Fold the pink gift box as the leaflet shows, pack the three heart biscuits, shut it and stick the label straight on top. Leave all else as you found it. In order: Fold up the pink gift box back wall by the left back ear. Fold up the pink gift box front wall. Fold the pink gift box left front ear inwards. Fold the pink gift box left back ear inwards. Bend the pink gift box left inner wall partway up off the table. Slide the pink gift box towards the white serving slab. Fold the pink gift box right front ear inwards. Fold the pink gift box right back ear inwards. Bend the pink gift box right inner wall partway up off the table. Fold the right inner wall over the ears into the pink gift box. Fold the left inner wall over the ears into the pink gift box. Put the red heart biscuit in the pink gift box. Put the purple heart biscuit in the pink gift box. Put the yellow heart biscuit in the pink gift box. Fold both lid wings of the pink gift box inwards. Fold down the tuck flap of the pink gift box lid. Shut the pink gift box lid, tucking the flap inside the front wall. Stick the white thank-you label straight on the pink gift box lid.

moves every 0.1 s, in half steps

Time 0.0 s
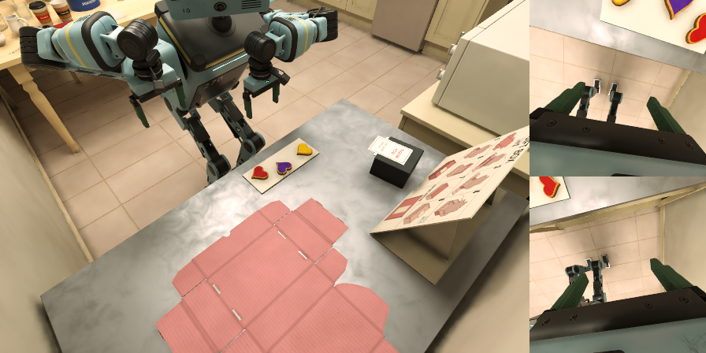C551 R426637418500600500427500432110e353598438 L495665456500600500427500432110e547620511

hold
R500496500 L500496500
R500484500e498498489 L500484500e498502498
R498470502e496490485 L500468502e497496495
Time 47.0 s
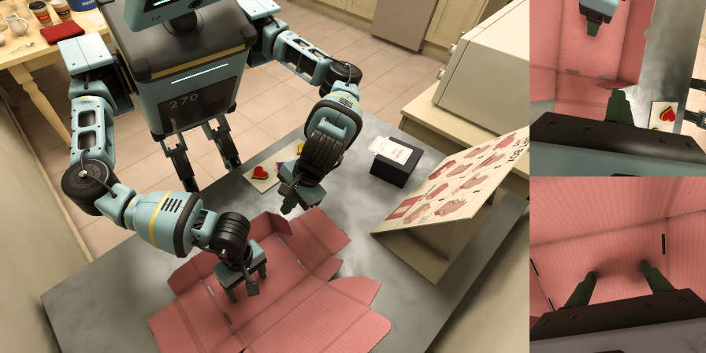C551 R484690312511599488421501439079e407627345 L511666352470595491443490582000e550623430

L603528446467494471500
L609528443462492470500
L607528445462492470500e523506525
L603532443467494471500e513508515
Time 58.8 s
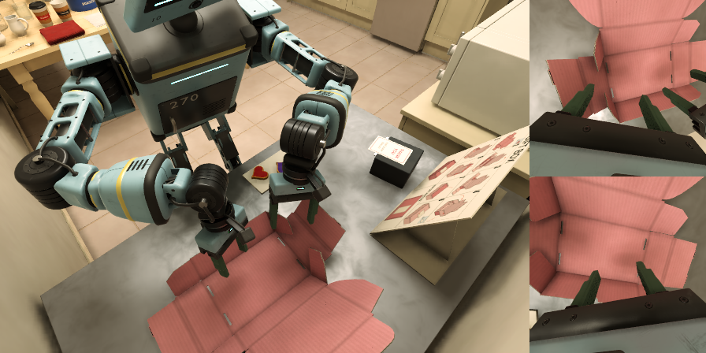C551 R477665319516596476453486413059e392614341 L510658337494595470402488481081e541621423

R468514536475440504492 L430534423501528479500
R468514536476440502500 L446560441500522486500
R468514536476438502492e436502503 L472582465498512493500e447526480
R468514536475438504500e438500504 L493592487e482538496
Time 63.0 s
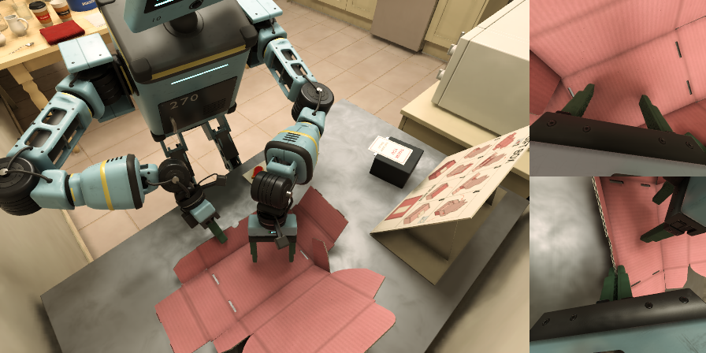C551 R468681341545582465547445431003e369622343 L502685331500596471400500500081e529632417

R524500547500504500500 L520500543500504500500
R523500549500504500500 L521500545500504500500
R521500548 L521500542500504500500e548500531
R520498546500502500500e544502497 L519500541501504501500
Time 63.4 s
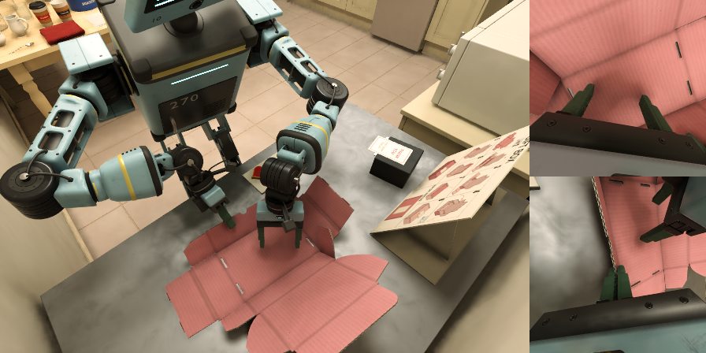C551 R473681352544582464546445430003e378624342 L506685341500596470400501503081e540633424

R518498542500504500500e545500499 L518500539501504501500
R518500536 L515500534
R514502529500500500500 L512502525500502500500
R506500517 L506500514
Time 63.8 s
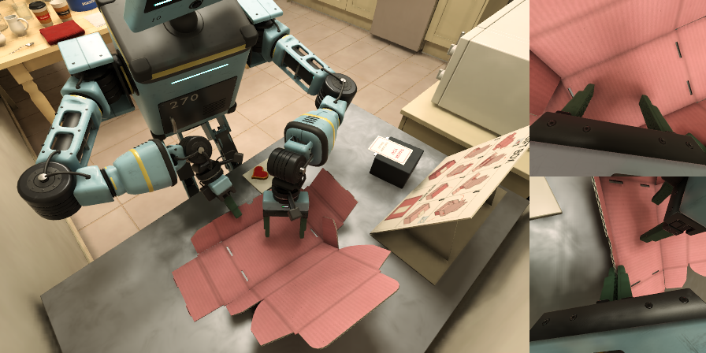C551 R477681360543582463544445429003e387625342 L509685347499596470400500505081e547634430

R503500506500500500523 L502500504
hold
hold
R499500499
hold
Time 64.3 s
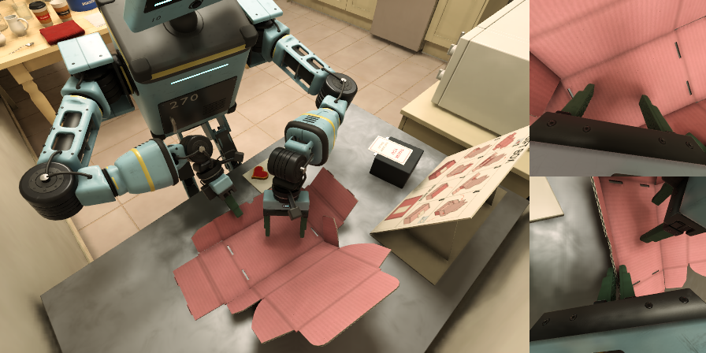C551 R477681360543582463544445429015e388625342 L509685347499596471400500505081e547634430

hold
R499496501
R490476513
R478456520503500503494
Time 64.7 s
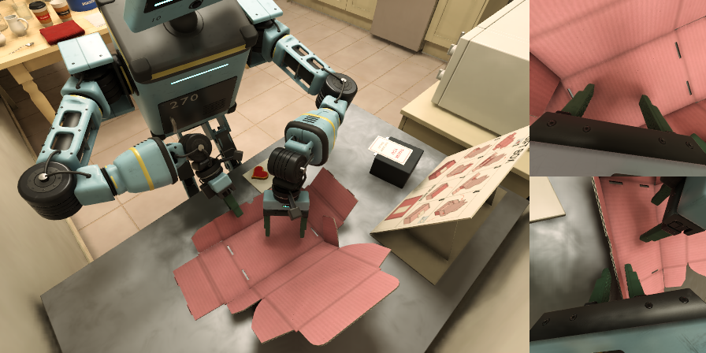C551 R476679361543582463544445429026e387624342 L509685347499596471400500505081e547634430

R452462498521498509500
R427480467540496516494
R414490446550496520500
R412496441554496521495
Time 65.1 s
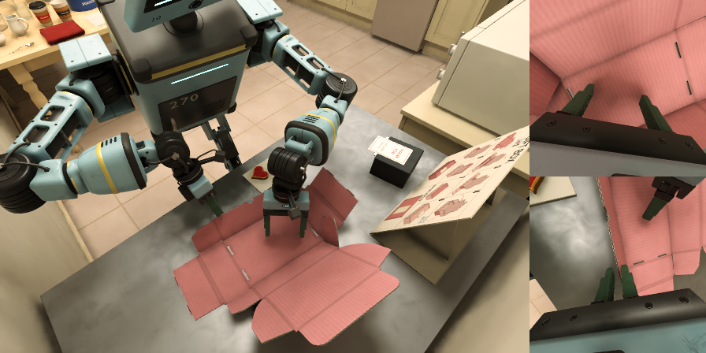C551 R461673356535593486550469419014e369618343 L509685347499596471400500505081e547634430

R415496441556496520500
R416500446554496518497
R429522455546496516500e475508509
R447548466536496512500e494516503
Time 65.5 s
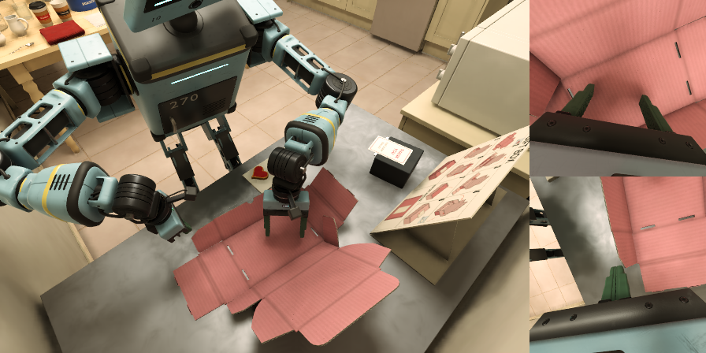C551 R444674344523594524554508416000e356618346 L509685347499596471400500505081e547634430

R470564482519496507500
R490562496506498503500
R500538503
R501512501
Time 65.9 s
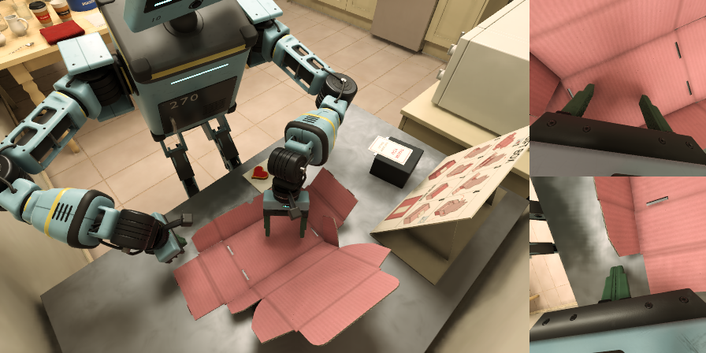C551 R440686341520592533555518418000e357623347 L509685347499596471400500505081e547634430

hold
R500500500
L500504500
R501500499500498500500 L499518504
R506500497 L497532506500498500500
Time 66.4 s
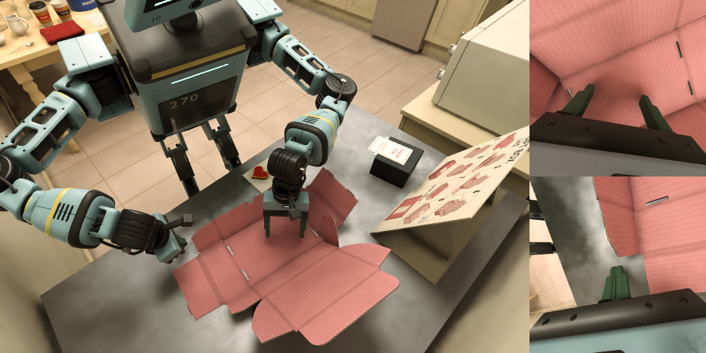C551 R440686341520592533555517418000e357623346 L509687348499596471400500505081e547635430

R523502505500498500500 L500536503
R540500510 L500530500
R547490495 L501522501
R547480476
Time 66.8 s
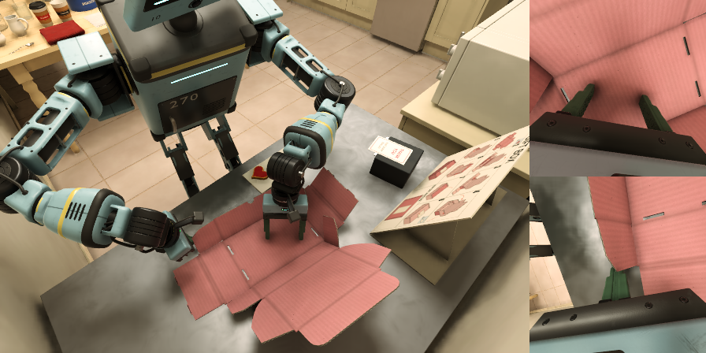C551 R446684341519593533556517419000e363623345 L509690348499595470400500504080e547637431

R566476474500500500500e562486484 L500524500
R583478482
R583484496
R575492508
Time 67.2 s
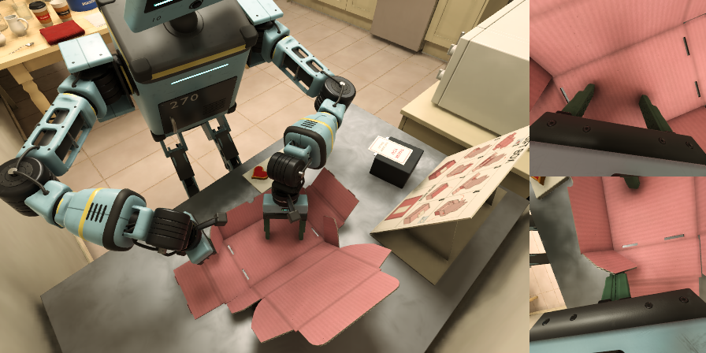C551 R462679338519592533556517419000e378621342 L509690348499595470400500504080e547637431

R567500519497500503500
R560508530494500506500
R546516538494500506500e548494502
R529516536494500506500
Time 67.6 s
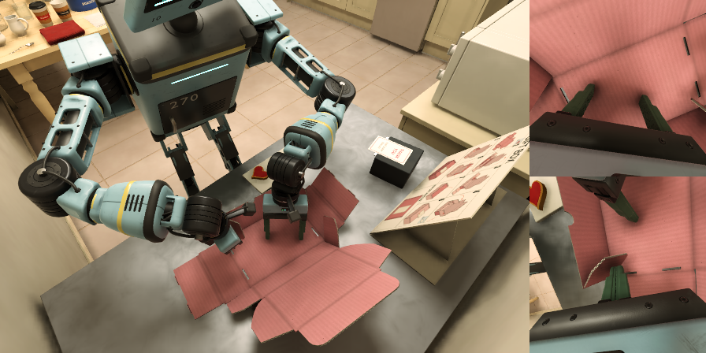C551 R474681344515594531555517418000e391621342 L509690348499595470400500504080e547637431

R500498500499500501500
R476478464504500496500
R456462459
R449450482
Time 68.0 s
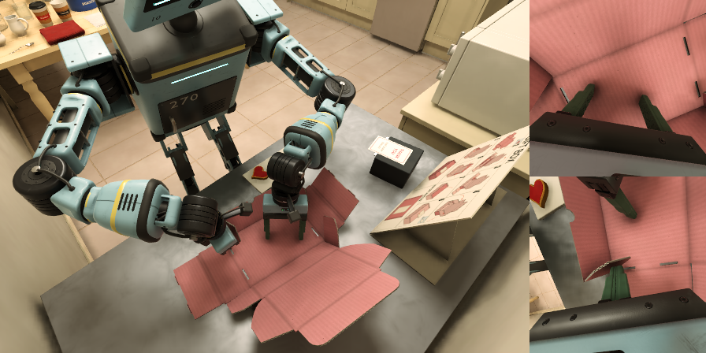C551 R470677341516594531555517418000e387620341 L509690348499595470400500504080e547637431

R451438506
R461436510497500497500
R485472464484502491500e468478502
R509512409470506482500e479492502
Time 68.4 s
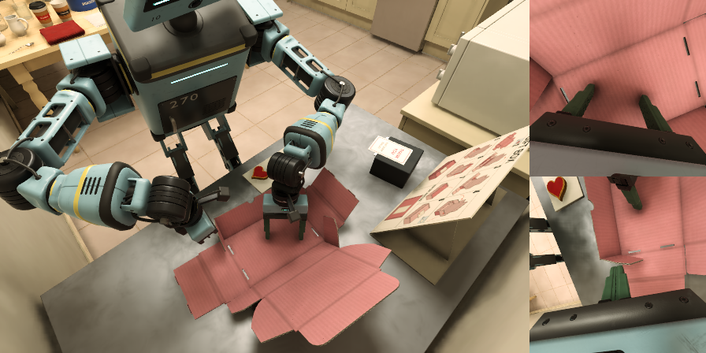C551 R462665339520595525555510417000e377614342 L509690348499595470400500504080e547637431

R519532378463506478500e492508500
R521532371458506477500e494516500
R521532371458508477500e493520502
R522536375460506478500e503524500
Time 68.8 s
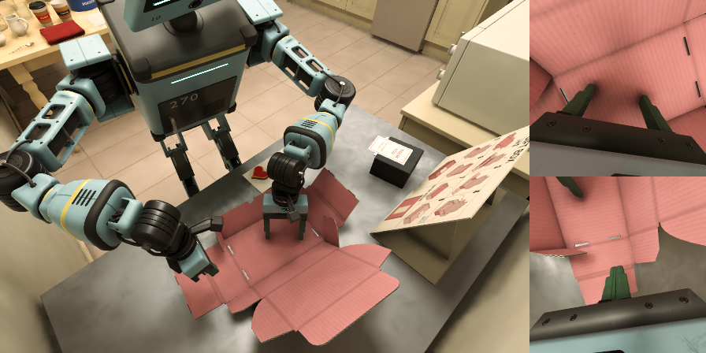C551 R466672312536593495550477416000e375617342 L509690348499595470400500504080e547637431

R524546393468504484500e517528500
R526556414480504489500e531532499
R528562438490502493500
R527562460
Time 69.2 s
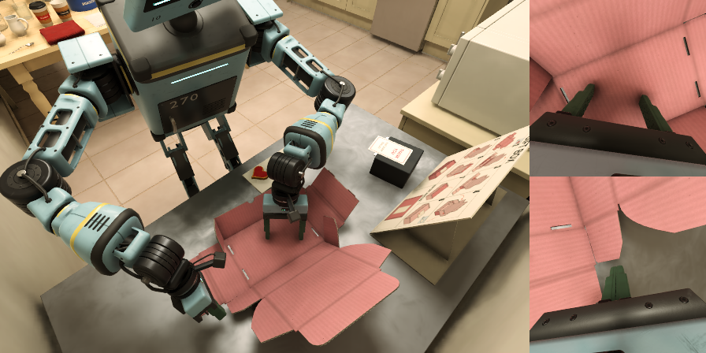C551 R470683293543588479545459420000e381624342 L509690348499595470400500504080e547637431

R529538492
R530514518
R519502518
hold
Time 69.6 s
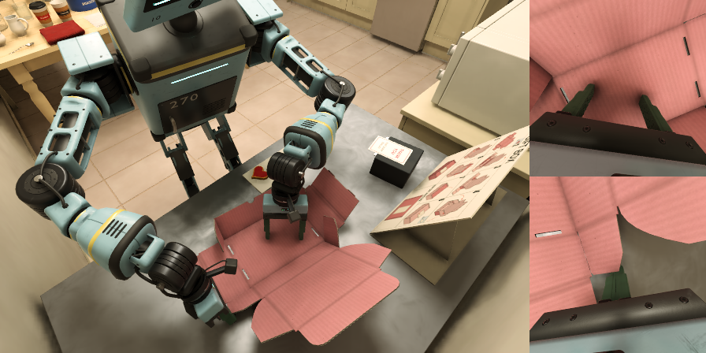C551 R475687293543587478544458421000e386626342 L509690348499595470400500504080e547637431

hold
hold
R505488524
R503470547
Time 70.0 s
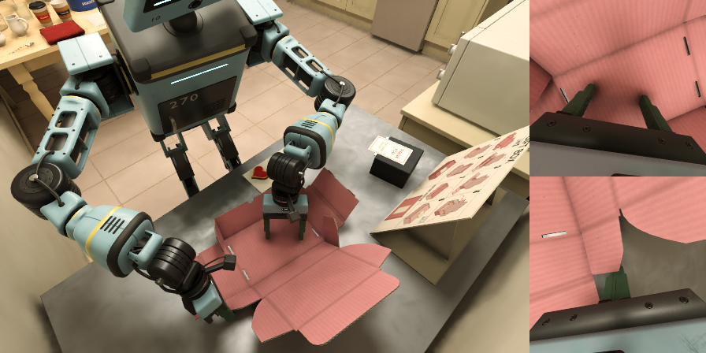C551 R474684295543587477544458421000e384625342 L509690348499595470400500504080e547637431

R516460567
R532464580501498499500e497476497
R540478574e514478497
R541490561
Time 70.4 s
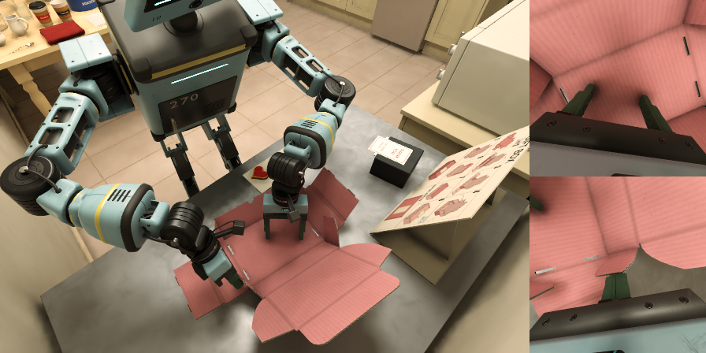C551 R480677311544587478544458421000e382620341 L509690348499595470400500504080e547637431

R548502551504498496500
R553510542507498493500
R554520527503500497500
R550520514497500503500
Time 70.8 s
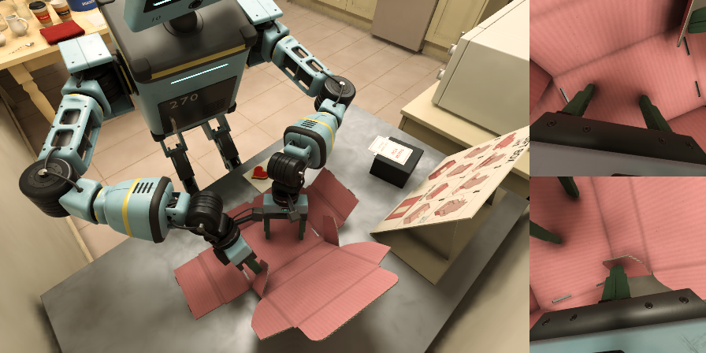C551 R492679319546587480544458420000e390622342 L509690348499595470400500504080e547637431

R526490511
R499454510501504501500
R472440501506518503500e479460496
R454448487511534505500e473460496
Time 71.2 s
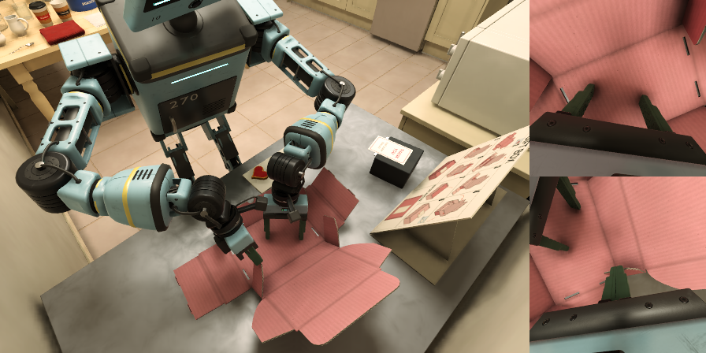C551 R489670321542588478537461416000e392618341 L509690348499595470400500504080e547637431

R444470472519548507500e474476498
R438492463521556507500e476488499
R437504459523560508500
R435508461523560508500
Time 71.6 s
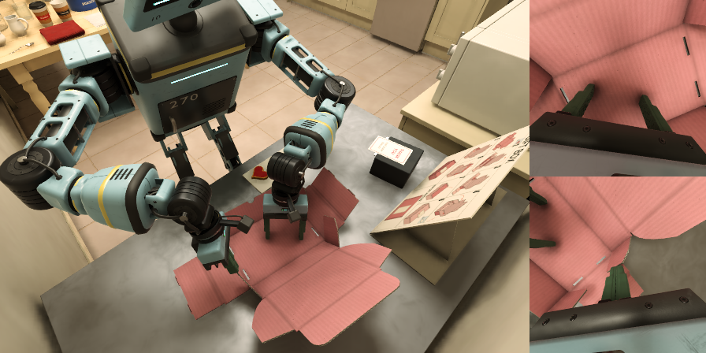C551 R476668314528594478499478403000e386614341 L509690348499595470400500504080e547637431

R437514462521560509500
R435520461521560509500
R437526462523560508500e486504500
R437532465523560508500e489504500
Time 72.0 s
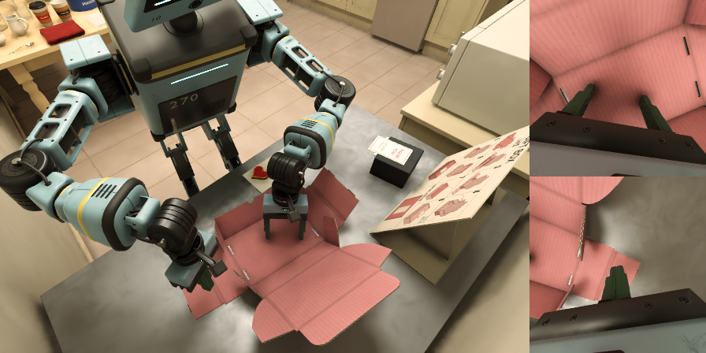C551 R461672306514598486455493411000e383615341 L509690348499595470400500504080e547637431

R437536465521560509500
R438540466521558509500
R443546468521556507500
R448546470519550507500
